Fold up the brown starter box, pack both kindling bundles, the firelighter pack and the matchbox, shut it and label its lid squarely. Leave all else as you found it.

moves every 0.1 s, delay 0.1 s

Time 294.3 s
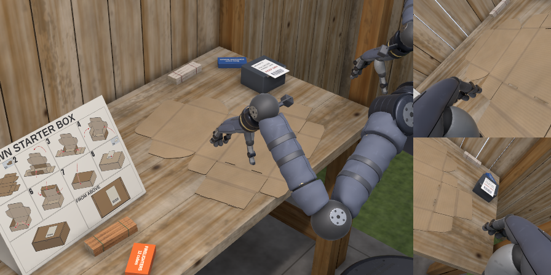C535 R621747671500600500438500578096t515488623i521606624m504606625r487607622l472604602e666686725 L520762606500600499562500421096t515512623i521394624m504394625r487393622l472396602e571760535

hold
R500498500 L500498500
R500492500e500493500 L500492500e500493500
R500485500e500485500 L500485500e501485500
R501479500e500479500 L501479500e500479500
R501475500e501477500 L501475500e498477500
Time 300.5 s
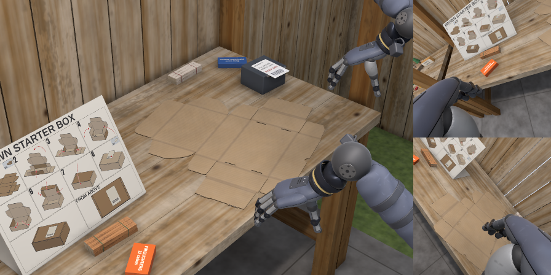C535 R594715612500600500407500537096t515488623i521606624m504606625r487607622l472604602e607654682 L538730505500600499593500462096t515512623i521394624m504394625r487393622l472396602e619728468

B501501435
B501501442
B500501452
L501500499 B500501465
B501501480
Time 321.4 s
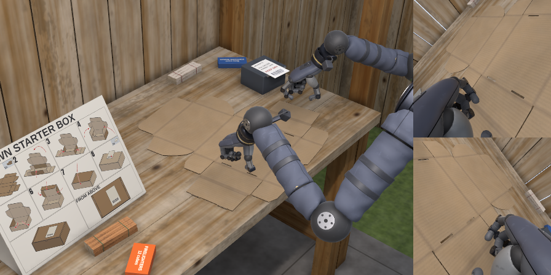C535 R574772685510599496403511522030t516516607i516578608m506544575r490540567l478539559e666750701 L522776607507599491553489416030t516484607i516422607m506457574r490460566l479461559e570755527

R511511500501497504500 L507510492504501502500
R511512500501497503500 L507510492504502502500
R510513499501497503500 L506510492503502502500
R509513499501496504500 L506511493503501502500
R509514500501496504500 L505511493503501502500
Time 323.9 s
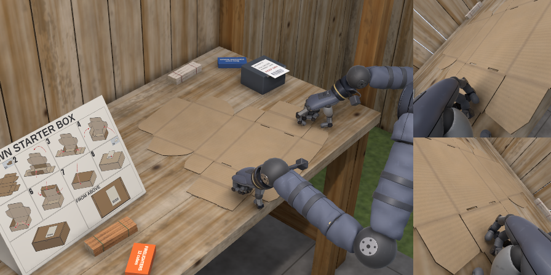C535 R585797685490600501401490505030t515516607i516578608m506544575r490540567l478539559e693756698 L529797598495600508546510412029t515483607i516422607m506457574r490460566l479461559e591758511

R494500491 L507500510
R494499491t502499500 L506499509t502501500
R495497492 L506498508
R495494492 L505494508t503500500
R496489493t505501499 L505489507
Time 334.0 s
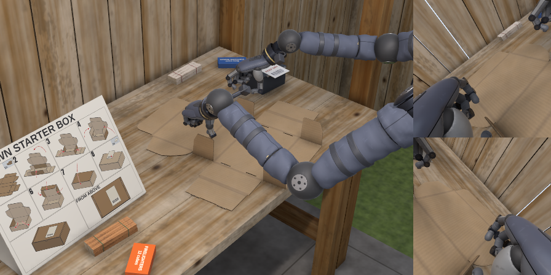C535 R530771697485598491403487522030t516516607i516578608m506544575r490540566l478539559e641733701 L495771642502598518562512422030t515484607i516422607m506457574r490460566l479461560e559751559

R532503516501516493500 L499504463493484498500
R532505516501517493500 L500505464493484498500
R531506514501517493500 L502505466494483498500
R530508511500517494500 L503507468495483498500
R528509509500517495500 L504510471496483497500
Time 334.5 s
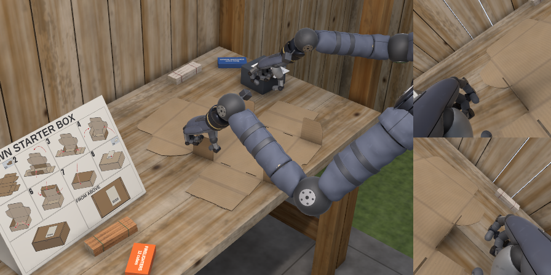C535 R549773706495600496414498551030t516516607i516578608m506544575r490540566l478539559e652736706 L495773622501600506583502444030t515484607i516422607m506457574r490460566l479461560e563754548

R527511506499517496500 L506512473497483497500
R526512505499517497500 L507513474497483497500
R525513504498518497500 L507513475498482497500
R525513505498518497500 L507513476498482497500
R525514504499517497500 L507513476498483498500
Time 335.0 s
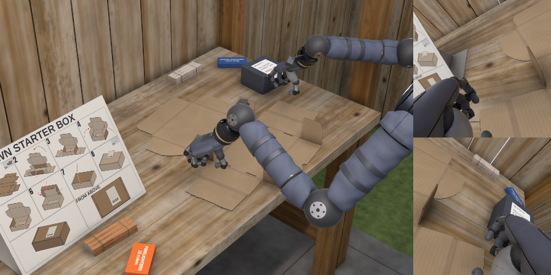C535 R564779710500600494436505576030t516516607i516578608m506544575r490540566l478539559e659741706 L499779606505600502597495475030t515484607i516422607m506457574r490460566l479461560e569759542

R525514504499517497500 L507513476498483498500
R524515504498517497500 L507515476498483497500
R522521504498515498500 L506522479499484497500
R518527503499513498500 L505526483499487498500
R511518502 L504518490499493499500
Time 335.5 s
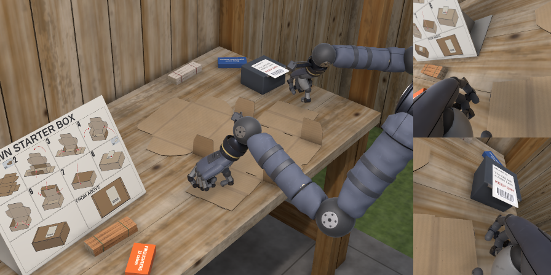C535 R577788712502600491463510593030t516516607i516578608m506544575r490540566l478539559e666746704 L502788594509600502599490507030t515484607i516422607m506457574r490460566l479461560e576763539

R503506500500502499500
L500500500
hold
hold
L500500500
R500499500
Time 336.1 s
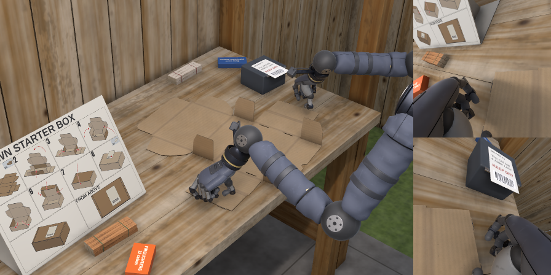C535 R580792712503599490470510595030t516516607i516578608m506544575r490540566l478539559e667748703 L503792591510599502599490513030t515484607i516422607m506457574r490460566l479461560e578764538

L501499500
hold
hold
hold
R500504500 L500505500
R500509500 L500509501
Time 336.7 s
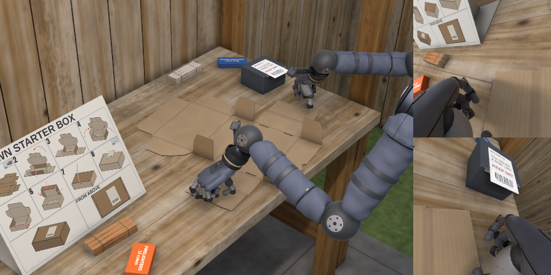C535 R580792712503599490470510595030t516516607i516578608m506544575r490540566l478539559e667748703 L504792591510599502599490513030t515484607i516422607m506457574r490460566l479461560e578764538

R499511499 L501511502
R499510499 L501510502
R498506497 L502507503
R497502495 L503502505
R496500495 L504500505
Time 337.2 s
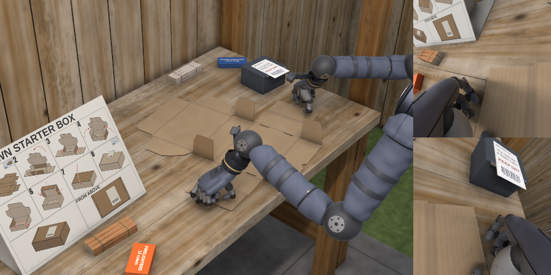C535 R579797712503599490470510595030t516516607i516578608m506544575r490540566l478539559e666749701 L504797592510599501599490513030t515484607i516422607m506457574r490460566l479461560e580765539

R497499495 L503499505
R498496496 L502496504
R499493498 L502492503
R498490498i500498499 L502490503500500500500i500502500
R498488497i500497499 L502489503
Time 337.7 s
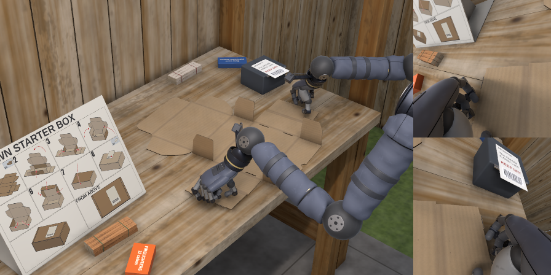C535 R578795710504599490470510595031t516516607i516580608m506544575r490540566l478539559e665749701 L505795594510599501599490514031t515484607i516420608m506457574r490460566l479461560e580765540

R497487494 L503487505
R496486493i501495499e495495503 L504486506i501504499
R495485491 L505486508i501505499
R494485489i501493498 L506486510i501507499
R492486488i501492498 L507486512i501508499
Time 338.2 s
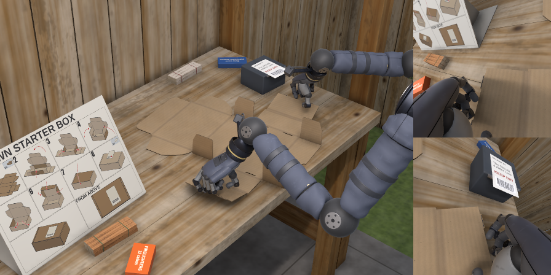C535 R577788708503600491471510595032t516516607i515582608m506544575r490540566l478539559e663747702 L506788595510600501598490515032t515484607i515418608m506457574r490460566l479461560e578765542

R493490489i501491498 L506489511i501509498
R500500498 L501500501
R506512508i501492499 L495512491i501509498
R508519512i501493499 L493519487i501507499
R507521511 L494521488
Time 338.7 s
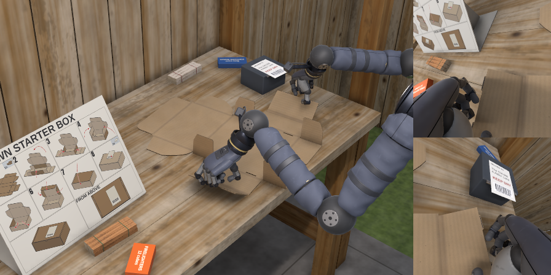C535 R577786708503600491470510595030t516516607i516577607m506544575r490540566l478539559e662747702 L507786596510600501599490514030t515484607i516423607m506457574r490460566l479461560e577764543

R505522506 L496522493
R501520500i500499500 L500521499i500501500
R496511492i500500501 L505512508i500499500
R491500485499499501500i500500501 L509500515
R489489482498499502500i501497500e490498498 L511489518502501499500i501503499
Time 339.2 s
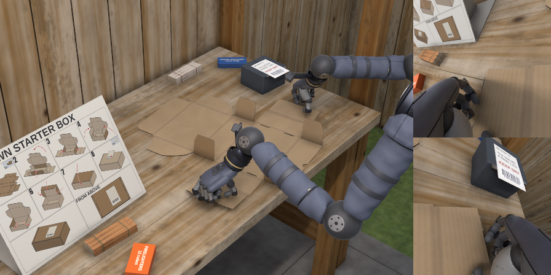C535 R578795710504599491471510595030t516516607i516578608m506544575r490540566l478539559e665750701 L505795594510600501598490514030t515484607i516422608m506457574r490460566l479461560e580766541

R488481481496499503500i501492498 L511482518504502497500
R488477481495497503500i502486497 L511479518505502496500i502514498
R488478479494496503500i503481496 L512480519505503496500i503519497
R486480478493496503500i504478496 L512482521506504495500i503521497
R486484477492496503500i504477495 L513485522506504494500i504523496
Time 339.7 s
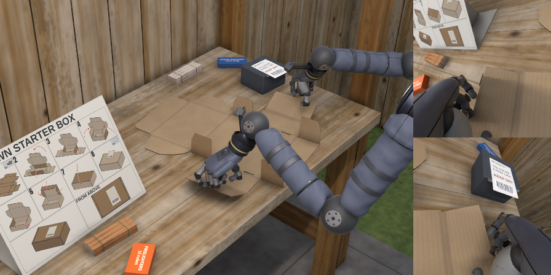C535 R575784705499599487472512595036t516516607i514590608m506544575r490540566l478539559e661748701 L509784599511599507598488516036t515484607i514410608m506457574r490460566l479461560e578765546

R488486476491497503500i503478496 L514487521506503493500i503521497
R489486478492498503500i502488499 L514486519506502493500i502513499
R489481482493499503500i500502502 L511481517506501495500i500499502
R490480482493499503500i498510504 L512480517506501496500i498491503
R489484481494499503500i498511503 L512483519505500496500i498489503
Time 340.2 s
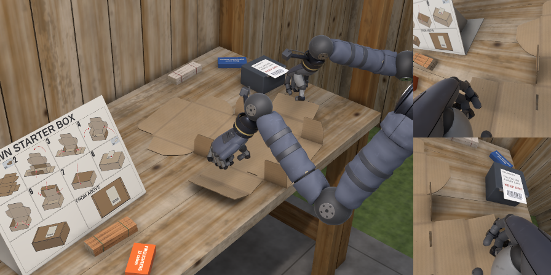C535 R568775694493596474468522592024t516516607i518566604m506544575r490540566l478539559e655747699 L515775610520596517597478511024t515484607i518434604m506457574r490460566l479461560e576765554

R487487480495500503500e488497495 L512486520505500497500i498492502
R487489479495500503500 L513488521505500497500
R488490480496500503500 L513490520504500497500i500498500
R493494488i500501501 L508494513503501498500
R498498496499500501500
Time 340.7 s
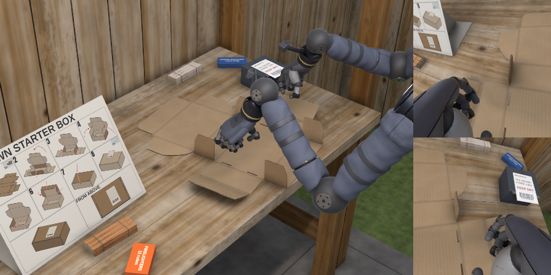C535 R562768684488593466466529590030t516516607i516577607m506544575r490540566l478539559e649746695 L522768620525593526595472509030t515484607i516423608m506457574r490460566l479461560e576764563

L500500500500500500500
R500500500
R501500503500500499500 L499501497
R508501513503500498500 L493502487497500502500
R515503523506500496500 L485503476494500504500
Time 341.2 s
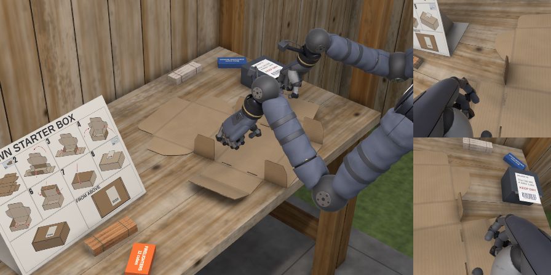C535 R561767682487593464466530589030t516516607i516578608m506544575r490540566l478539559e648746695 L523767622526593527595471508030t515484607i516422608m506457574r490460566l479461560e576764563

R518506528508500495500 L482505472492500505500
R518508528509500495500 L483508472491500505500e493496476
R517511527510500494500 L483511473490500506500
R517512527510500494500 L483512473490500506500
R516508526509500494500 L484508474491500506500
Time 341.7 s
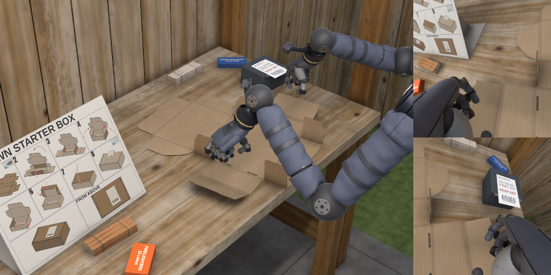C535 R570770697496598479468519593030t516516607i516578608m506544575r490540566l478539559e655745701 L514770607518598512597481512030t515484607i516422608m506457574r490460566l479461560e573763552

R515500523508500495500 L486501477492500506500
R508483512505500497500e500488510 L493484488495500504500
R501469501 L500469498
R498476498 L501476502
R499492499
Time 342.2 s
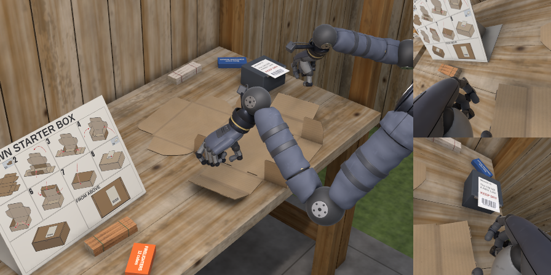C535 R576766706503599490469510595030t516516607i516578608m506544575r490540566l478539559e657740706 L508766598510600501599490513030t515484607i516422608m506457574r490460566l479461560e569760547

hold
L501500500
R501502501 L500502499
R504512506 L496512494
R508524512 L492524488
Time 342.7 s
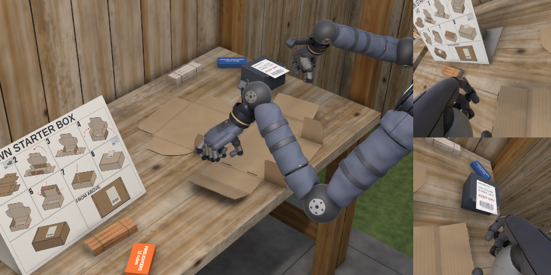C535 R576764706503599490469511595030t516516607i516578608m506544575r490540566l478539559e656739706 L508764598510600501599490513030t515484607i516422608m506457574r490460566l479461560e568759548

R509530514 L491530485
R509531514 L492530486
R506532509 L495532491
R503534505 L498534496
R501535502e506508495 L499535499
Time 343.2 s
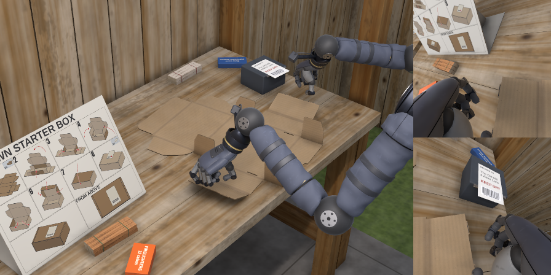C535 R580781712503599490469511595030t516516607i516578608m506544575r490540566l478539559e665744705 L504781591510599501599490513030t515484607i516422608m506457574r490460566l479461560e574762541

R500532500e504507496 L500532499
R500519500 L500519499
L500506500
Lt501500500
hold
R500501500 L501501500
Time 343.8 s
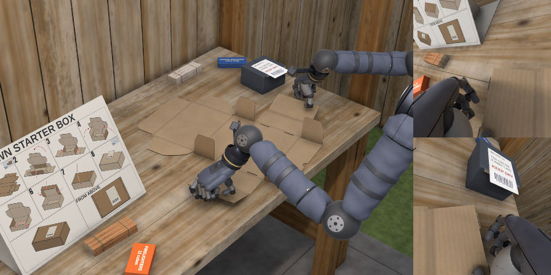C535 R580792712503599490469511595030t516516607i516578608m506544575r490540566l478539559e667748704 L503792591510599501599490513030t516484607i516422608m506457574r490460566l479461560e579765540

R500505500 L501504501
R500509499 L501509501
R500511499 L500511501
R499511499 L501511501
R498506497 L502507503
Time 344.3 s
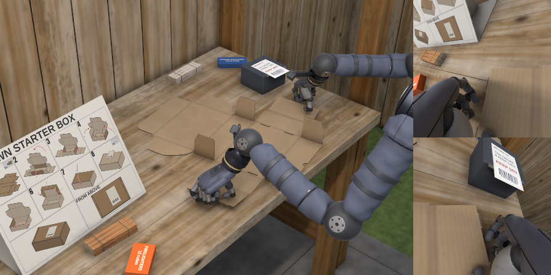C535 R580796712503599490469511595030t516516607i516578608m506544575r490540566l478539559e667749703 L504796591510599501599490513030t516484607i516422608m506457574r490460566l479461560e580766540

R497502495 L503502505t499500500
R497500494 L504500506
R497499494t499500500 L503499505
R497496496 L502496504
R498493497i500499499 L501493502e496497500
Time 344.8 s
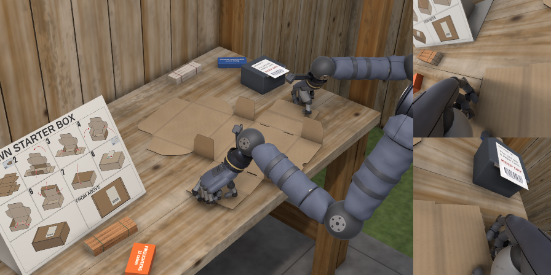C535 R579797710503599490470511595031t516516607i516579608m506544575r490540566l478539559e666750701 L505797594510600501599490513030t515484607i516422607m506457574r490460566l479461560e581766541

R498490497500500500500i500498499 L502491502e495497499
R497489497 L502489503i500502500
R497487495i500497500 L502488505
R496486494 L503486506i500503500
R495486493t501500500 L505486507t501500500
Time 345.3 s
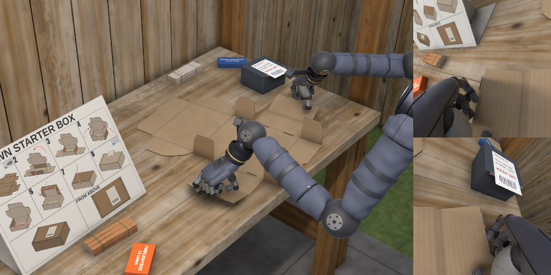C535 R578791708503599490470510595031t515516607i516579607m506544575r490540566l478539559e664748702 L506791595510600501599490514031t515484607i516420608m506457574r490460566l479461560e579765542

R495486491 L506486509i501504500
R494486490i501496499 L506487510
R494489491 L505489509
R500499501 L500500499
R507510511i500497500 L494511489
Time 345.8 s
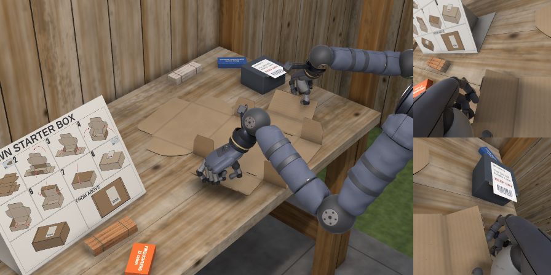C535 R575784705503599490470510595030t516516607i516577607m506544575r490540566l478539559e660747701 L508784599509600501599491514030t516484607i516422608m506457574r490460566l479461560e577765545

R510517514 L492518486500500499500i500503499
R508520512i500499501e512501503 L493520488
R504521507i500502501 L495521493i500501500
R501520501 L499520498i500498500
R496511492 L505511507
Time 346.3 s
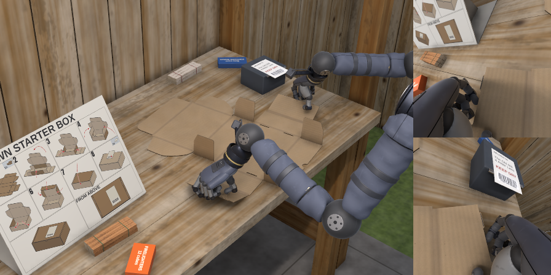C535 R579794710503599490470511595029t516516607i516576608m506544575r490540566l478539559e665748702 L505794593511599501598489514028t516484607i516425607m506457574r490460566l479461560e579765541

R492500487i500501500 L508500514i500498500
R490489484498500501500 L510489516502500499500
R491482486497499502500 L509482515503501498500
R491477486496499503500i501497499 L508478514504501498500
R491478486496499503500 L508478514504501497500i501503499
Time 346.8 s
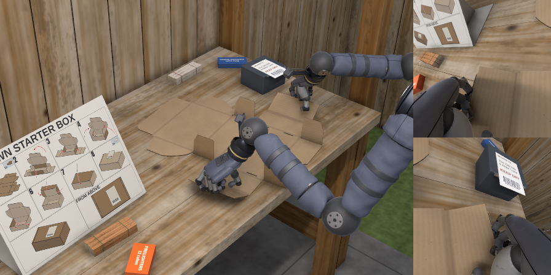C535 R575790705501599487470512595031t516516607i515581608m506544575r490540566l478539559e662749700 L508789599512599504598488514031t516484607i516420608m506456574r490460566l479461560e580766544

R490478485495499503500i501495498m500499500 L508479515505501496500i501504499
R490477485494499503500 L509477515506501496500i501505498m500500501
R490477484494499504500i501495497m500500501e491495501 L510477516506501496500
R490478483494499504500i501496498 L511479516506500497500i501504499m500500502
R489480483494499504500i501496498m500501501 L511481517506500496500i501504499
